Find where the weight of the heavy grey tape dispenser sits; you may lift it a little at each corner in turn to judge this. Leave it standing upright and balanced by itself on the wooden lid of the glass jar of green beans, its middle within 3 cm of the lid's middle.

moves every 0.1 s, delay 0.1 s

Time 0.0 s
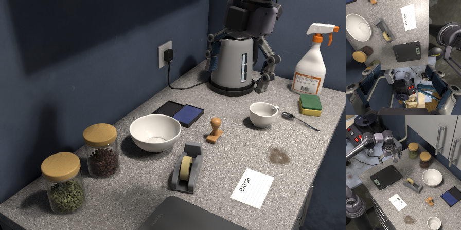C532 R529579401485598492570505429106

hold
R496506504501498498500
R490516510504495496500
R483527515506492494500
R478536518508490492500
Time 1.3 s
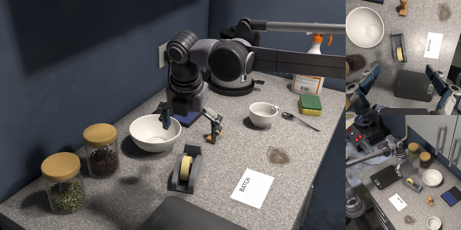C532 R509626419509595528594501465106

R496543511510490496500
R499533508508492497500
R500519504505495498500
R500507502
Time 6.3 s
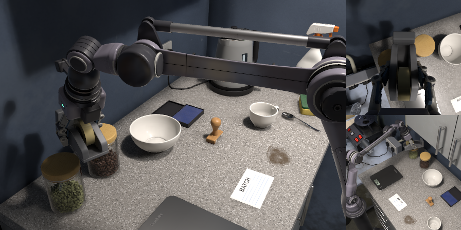C532 R444616406473590533576500564057

R476508491500492500500
R485506494
R493502497
hold
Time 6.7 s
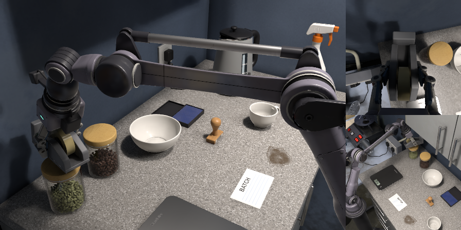C532 R436619403471591531572500570057

hold
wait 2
R500507500
R500514500
R500514500
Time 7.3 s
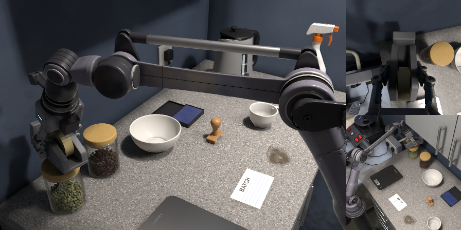C532 R436622403471591531572500570057

R501511499
R501508499
R500506499
R500503500
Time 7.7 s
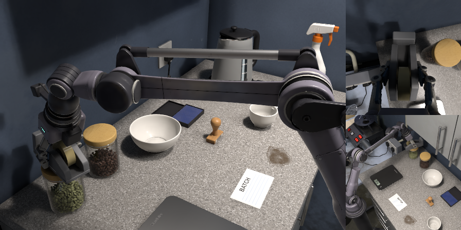C532 R437627403470590531572500570057

hold
hold
R500503500499499500537
hold
R500503500500500500500
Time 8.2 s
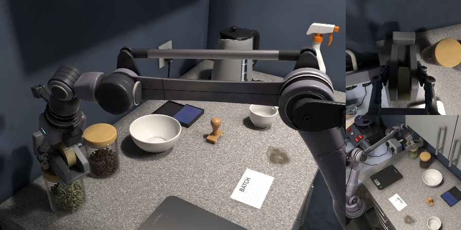C532 R437627403470591530571500570070

hold
hold
R500500500
R501496499500500500511
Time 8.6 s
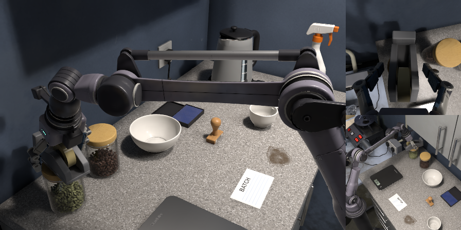C532 R437627403470590531571500570095

R504488496
R509480490
R515474484
R520472480
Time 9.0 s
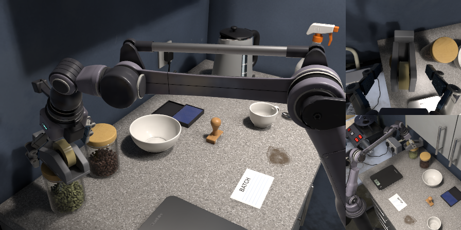C532 R440620399470590531571500570106

R524475477
R525478474
R526481473
R524485476
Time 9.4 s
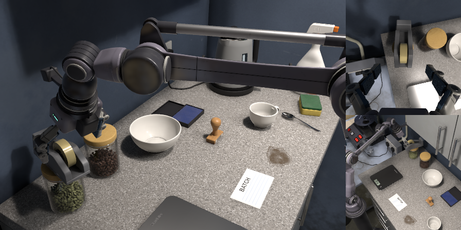C532 R451609388470590531571500570106

R519489482
R511493488
R505497495
R501500499
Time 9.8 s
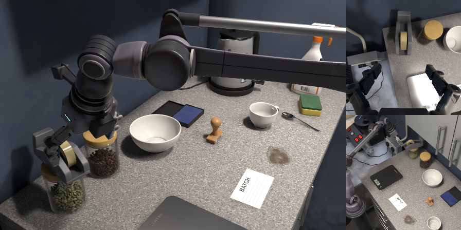C532 R457606383470590531571500570106

hold
hold
hold
hold
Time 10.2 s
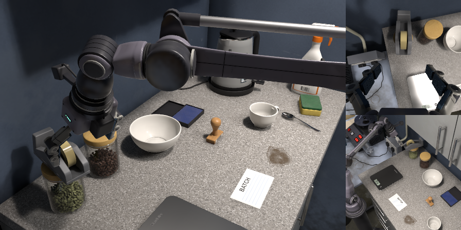C532 R457606383470590531571500570106

hold
hold
hold
hold
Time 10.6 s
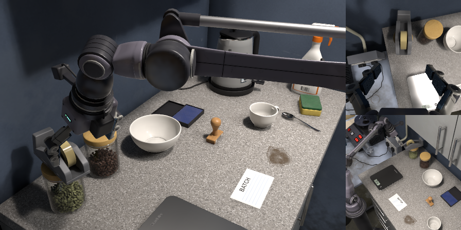C532 R457606383470590531571500570106

done
